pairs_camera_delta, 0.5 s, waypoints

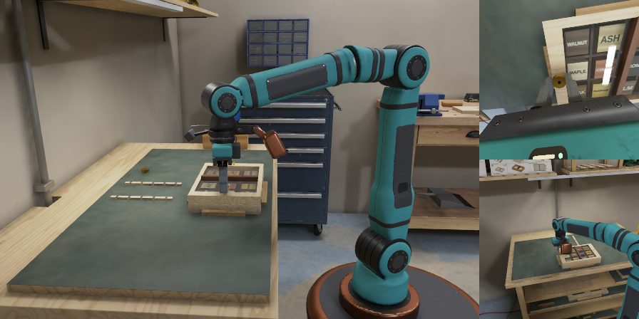R -41 69 1056, 2 96 29, -2 -29 96, 25. Base. Camera 466, -1 -96 -29

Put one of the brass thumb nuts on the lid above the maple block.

position x=+0 y=+4 z=+2 rotation rx=+0.2 ry=+15.8 rz=+4.8 grip=-11 | base forward=+0 left=+0 turn_left=+0.0
